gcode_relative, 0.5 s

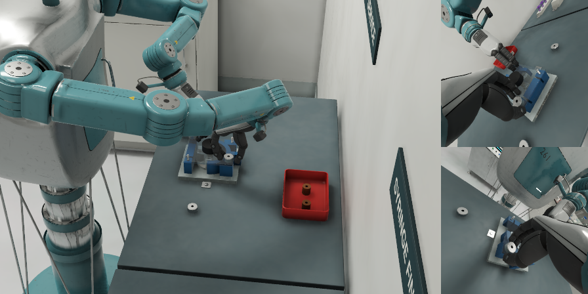R 473 -42 73, 0 1 -100, -95 32 1, 28, tips 15 25 124, 24 68 125, 7 68 125. L 368 45 73, 0 -1 -100, -92 39 0, 28, tips 15 -25 124, 24 -68 126, 7 -68 125. Base. Camera 600 -1296 1062, -9 79 -61, 99 12 0

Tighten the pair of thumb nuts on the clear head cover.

T1 G91 G1 X-0.6 Y-0.1 Z1.0 A0.1 B0.0 C8.9 S27.6
T2 G91 G1 X0.1 Y0.0 Z1.4 A-0.1 B-0.2 C9.3 S27.9
